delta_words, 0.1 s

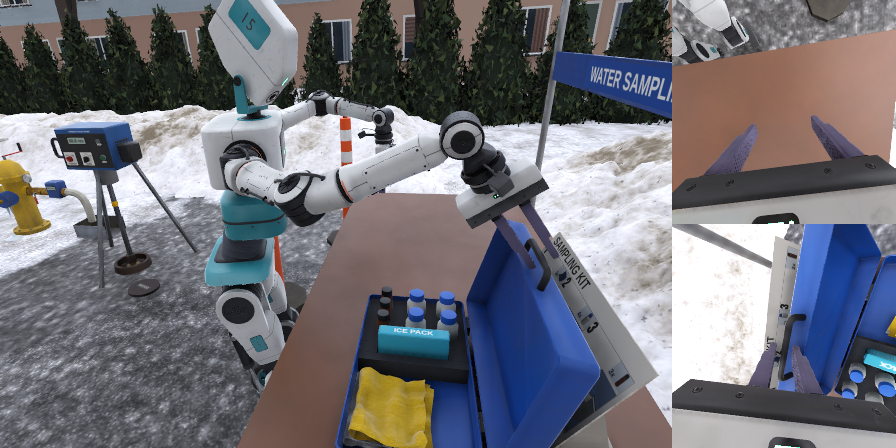R 334 347 593, 58 82 -3, -80 57 17, 28. L 161 509 1462, 0 100 0, 21 -1 98, 100. Base. Camera 667, -2 42 91, 100 5 0

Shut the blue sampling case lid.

R right 0 close 4
